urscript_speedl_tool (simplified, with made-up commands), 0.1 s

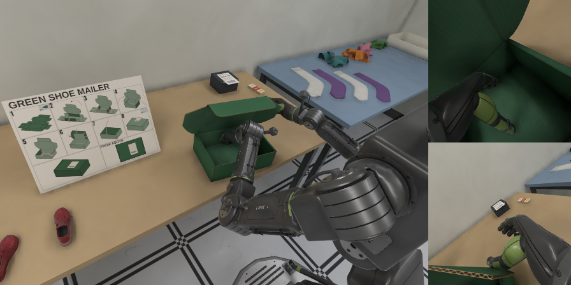R 273 591 915, -91 37 15, 17 1 99, 67, tips 16 5 124, 21 88 126, 4 87 125, -12 88 122, -27 90 109. L 171 719 770, -1 100 1, 29 1 -96, 96, tips 16 12 123, 21 -106 124, 4 -104 126, -12 -107 122, -28 -103 103. Base. Camera 1516, 8 66 75, 99 -12 0

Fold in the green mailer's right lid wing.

right: speedl(in_tool([0.038, -0.031, 0.066, 0.67, 0.02, -0.28]), a=5)
right: rq_move(67)
right: set_thumb([0.000, 0.000, 0.000])
right: set_index([0.000, 0.000, 0.000])
right: set_middle([0.000, 0.000, 0.000])
right: set_ring([0.000, 0.000, 0.000])
right: set_little([0.000, 0.000, 0.000])
left: speedl(in_tool([0.000, 0.000, 0.000, 0.00, 0.00, 0.00]), a=5)
left: rq_move(0)
left: set_thumb([0.000, 0.000, 0.000])
left: set_index([0.000, 0.000, 0.000])
left: set_middle([0.000, 0.000, 0.000])
left: set_ring([0.000, 0.000, 0.000])
left: set_little([0.000, 0.000, 0.000])
set_base([0.000, 0.000, 0.00])
